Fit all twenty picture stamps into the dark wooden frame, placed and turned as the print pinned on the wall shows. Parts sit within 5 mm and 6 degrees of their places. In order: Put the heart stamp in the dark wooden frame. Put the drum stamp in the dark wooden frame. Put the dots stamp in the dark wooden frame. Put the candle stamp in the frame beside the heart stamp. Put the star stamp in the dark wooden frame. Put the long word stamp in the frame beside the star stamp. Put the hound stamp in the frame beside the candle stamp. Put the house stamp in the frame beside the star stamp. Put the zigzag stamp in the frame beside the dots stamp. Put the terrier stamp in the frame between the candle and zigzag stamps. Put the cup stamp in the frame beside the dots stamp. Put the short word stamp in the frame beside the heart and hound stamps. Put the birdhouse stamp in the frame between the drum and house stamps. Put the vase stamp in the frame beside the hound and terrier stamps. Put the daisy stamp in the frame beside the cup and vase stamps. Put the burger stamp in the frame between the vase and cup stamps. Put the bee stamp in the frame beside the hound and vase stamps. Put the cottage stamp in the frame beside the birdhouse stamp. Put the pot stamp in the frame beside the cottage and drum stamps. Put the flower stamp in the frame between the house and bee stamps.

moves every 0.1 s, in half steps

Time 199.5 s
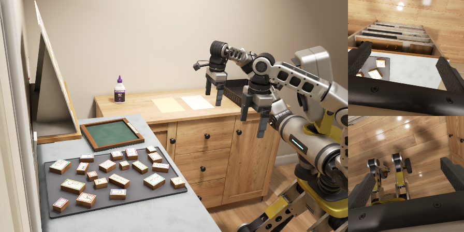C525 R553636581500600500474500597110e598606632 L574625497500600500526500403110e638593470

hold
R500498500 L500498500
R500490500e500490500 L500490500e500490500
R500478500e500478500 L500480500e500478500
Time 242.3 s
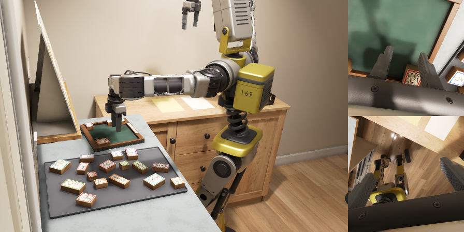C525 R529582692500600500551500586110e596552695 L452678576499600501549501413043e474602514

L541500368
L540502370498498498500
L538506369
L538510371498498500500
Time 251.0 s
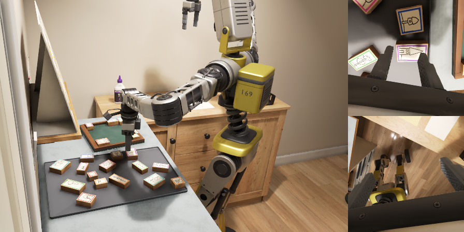C525 R529582692500600500551500586110e596552695 L468678539500600500502500600043e507608480

L491508359500554500500
L491510361498552500500
L491512371498550500500e567506486
L492512396498540502500e544506493
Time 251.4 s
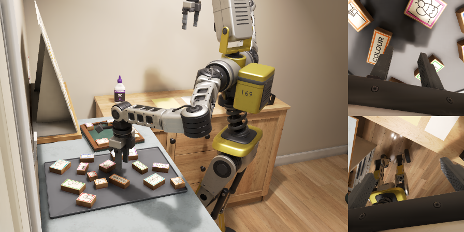C525 R529582692500600500551500586110e596552695 L466680509501600500540499592043e528611474

L494508433500526502500e525504497
L497504465500516500500
L499502487
L498500498
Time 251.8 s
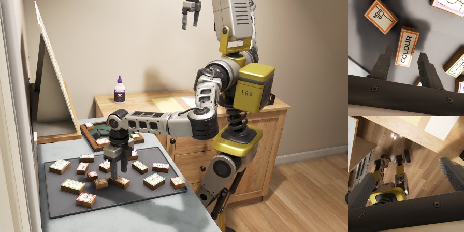C525 R529582692500600500551500586110e596552695 L465681499500600501552499586043e531612473

hold
hold
L500512500
L502524500500498500500
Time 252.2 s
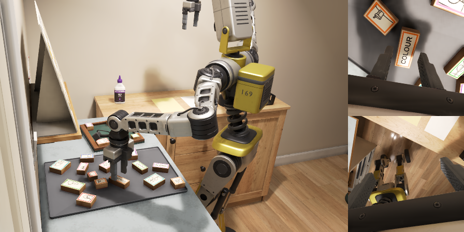C525 R529582692500600500551500586110e596552695 L466683499500600500551500586043e531612473

L502526500
L500522500
L500514500
hold
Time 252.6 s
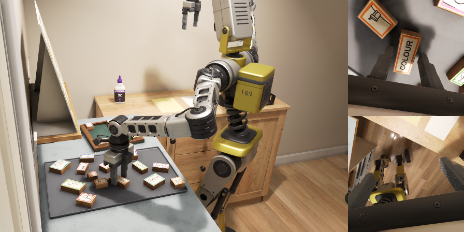C525 R529582692500600500551500586110e596552695 L466687499500600500551500586043e530611473

hold
L500500498500500500478
hold
L500500500
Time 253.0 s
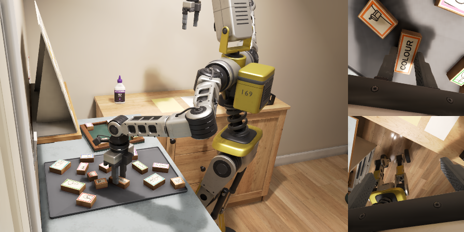C525 R529582692500600500551500586110e596552695 L466687499500600500551500586030e530611473

hold
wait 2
L500482500
L500466500
L500462500
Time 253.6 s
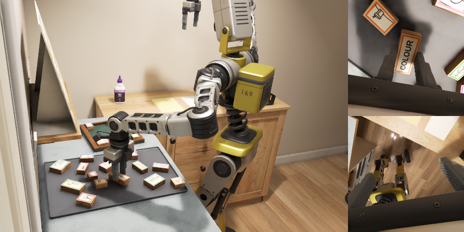C525 R529582692500600500551500586110e596552695 L466682499500600500551500586030e531611473

L499466504e506504499
L501472516500504500500e498506502
L500482537500506500500e485502503
L497490571500512500500e469496503
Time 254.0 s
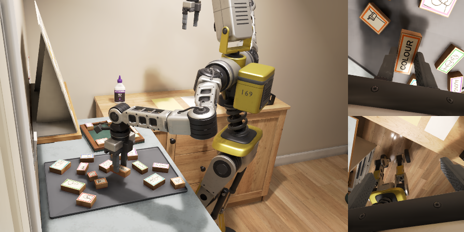C525 R529582692500600500551500586110e596552695 L466677505500600500554500584030e531611473

L497498600500516500500e445492509
L497500620500520500500e425492517
L498500631500522500500
L498498635500522500500
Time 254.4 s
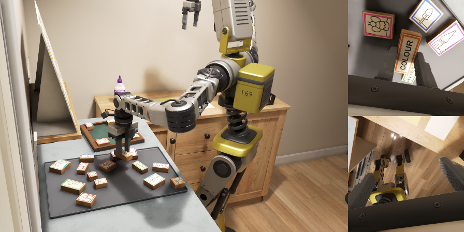C525 R529582692500600500551500586110e596552695 L465677532500600499566501575030e514609477

L498500633500522500500
L498500633502522500500
L498500633502522500500
L498500635502522500500e397482599
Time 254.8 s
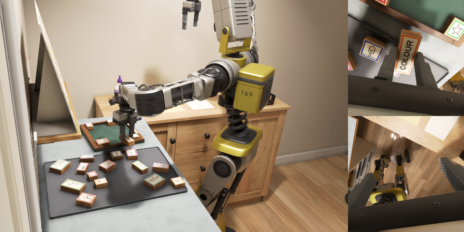C525 R529582692500600500551500586110e596552695 L465677562500600500578500562030e490606492

L498500633502522500500e407480611
L498502624500520500500
L497504610500518500500
L499506582502514500500
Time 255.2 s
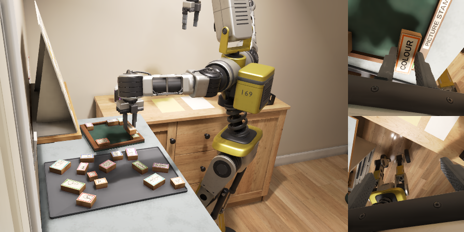C525 R529582692500600500551500586110e596552695 L465678587500600499586500551030e473603517

L499508551502508500500
L499506522502504500500
hold
hold
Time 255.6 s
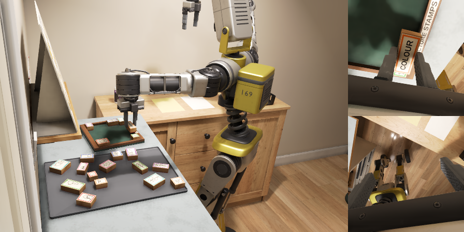C525 R529582692500600500551500586110e596552695 L465679592500600500588500548030e470603523

hold
hold
L500504500
L500508498
L500514498
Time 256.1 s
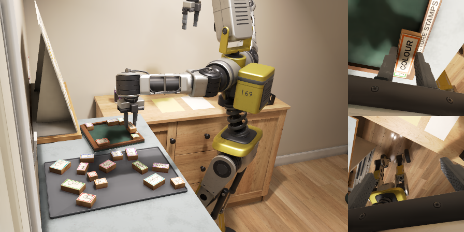C525 R529582692500600500551500586110e596552695 L465680592500600500588500548030e470604523

L500520500
L502524500
L504522499
L502516498
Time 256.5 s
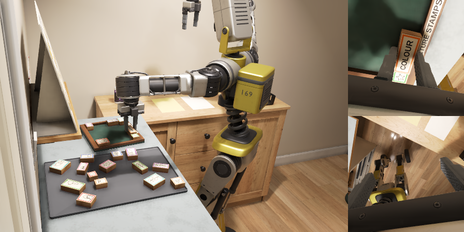C525 R529582692500600500551500586110e596552695 L465684591500600500588500548030e470606523

L502510500
L500506500
hold
hold
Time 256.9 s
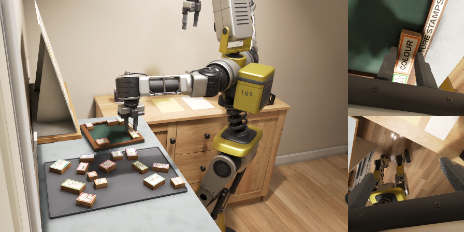C525 R529582692500600500551500586110e596552695 L466686591500600500588500548030e470606524

L500502500500500500510
L500502500500500500509
hold
hold
L500492500
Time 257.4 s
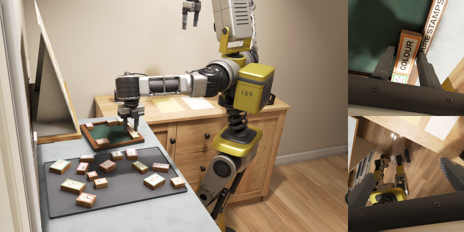C525 R529582692500600500551500586110e596552695 L466686591500600500588500548039e470606524

L500478500
L497468493500496500500
L496468481502488500500
L492474453503474503525
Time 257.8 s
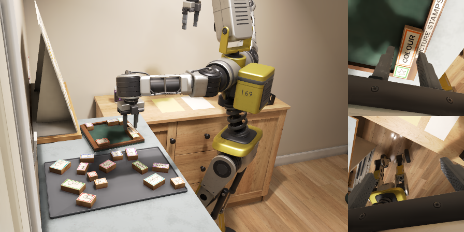C525 R529582692500600500551500586110e596552695 L465680590500600501586500552039e471604520

L487480419505454505500e543490413
L480488391507438506500e564498393
L478496375507430508500e582512387
L476500366506426510500e596516394
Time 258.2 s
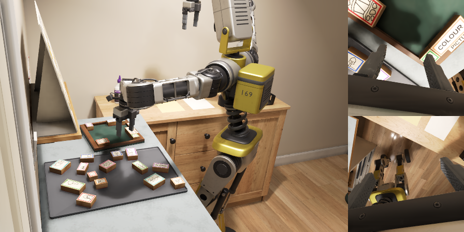C525 R529582692500600500551500586110e596552695 L461677567494600504556500583064e484605498

L476500366504424511500
L476500366501424513500
L474502363499424512500
L474500363499424512500e589518458
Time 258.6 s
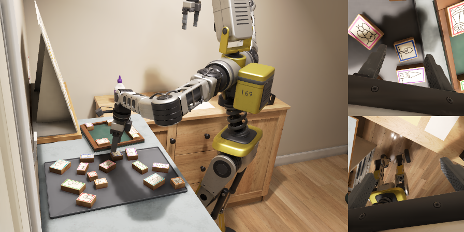C525 R529582692500600500551500586110e596552695 L455677538483599500500500600064e506608481

L476500364497424512500
L476500366496424511500
L476502366492424510500
L474504365492424510500
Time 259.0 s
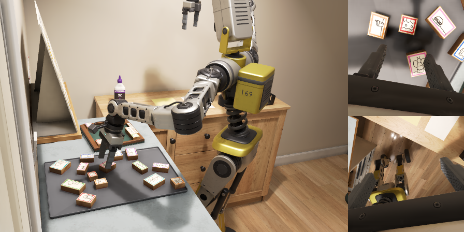C525 R529582692500600500551500586110e596552695 L449677508479597486445500583064e520610476

L474506365490424510500e509504498
L477508370490426508500e493508503
L477510378489432506500e480504506
L482510404491446504500
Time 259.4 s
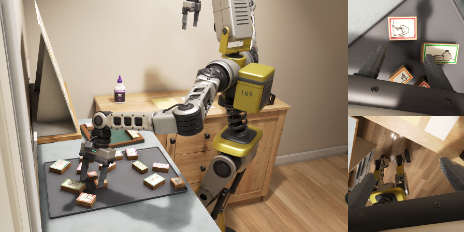C525 R529582692500600500551500586110e596552695 L444679479486594469409500541064e519611476

L487506438493464503500
L491502467496480501500
L496502489
hold
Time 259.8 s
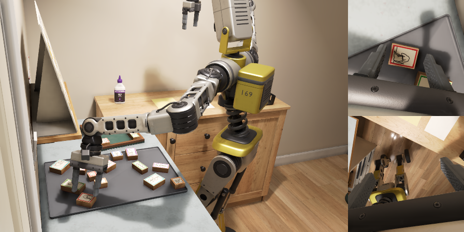C525 R529582692500600500551500586110e596552695 L442680470491593464403500523064e516610477

hold
hold
L500512500
L500524502
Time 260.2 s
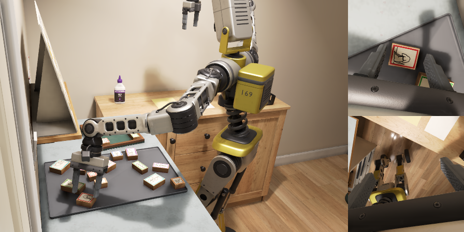C525 R529582692500600500551500586110e596552695 L442682470491593463403500523064e515610477

L500526502
L500524500
L500514500500498500500
L502504500
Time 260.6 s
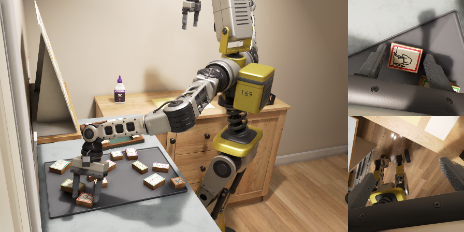C525 R529582692500600500551500586110e596552695 L442686470491593463403500523064e513610478

hold
L500500500500500500478
hold
hold
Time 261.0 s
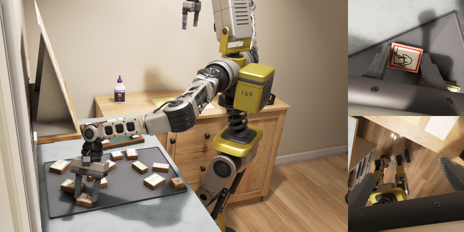C525 R529582692500600500551500586110e596552695 L442686470491593463403500523051e513610478

hold
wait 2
L500480500
L500462500500502500500
L502456500500504500500
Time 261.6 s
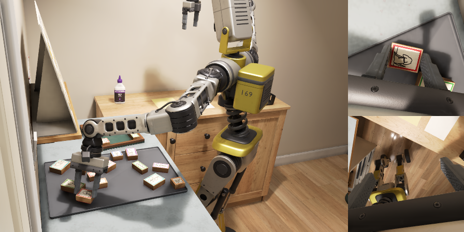C525 R529582692500600500551500586110e596552695 L442681470491593463403500524051e515610477

L502458502500510500500
L504468509500528498500
L509480516500546498500e543510489
L511490523500566500500e554510487
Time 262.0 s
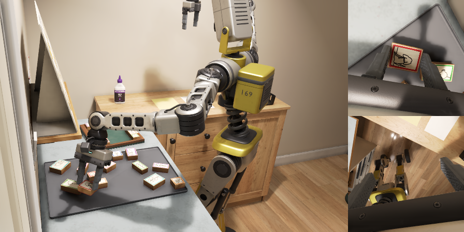C525 R529582692500600500551500586110e596552695 L444675473482593467413500549051e521610475

L511498527500580500500e560508488
L512500529500584500500e555502491
L514500532500584500500e557504494
L514500530500586500500e548502496
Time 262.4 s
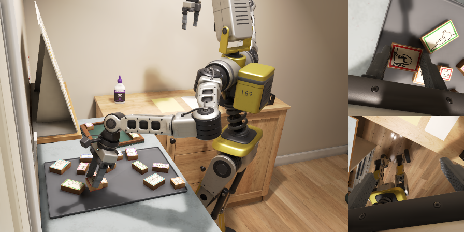C525 R529582692500600500551500586110e596552695 L447675479466593484459500591051e534612473

L514500530500586500500e539502498
L514500530500586500500e527500500
L512500529500586500500e520506500
L512502529500586500500e506510501
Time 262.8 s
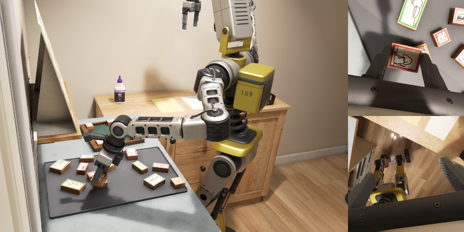C525 R529582692500600500551500586110e596552695 L450674486463593508523500597051e540612473

L514502530500588500500e494506501
L514500530500588500500e484506501
L514498530500586500500e477510501
L514500530498586500500e469506502
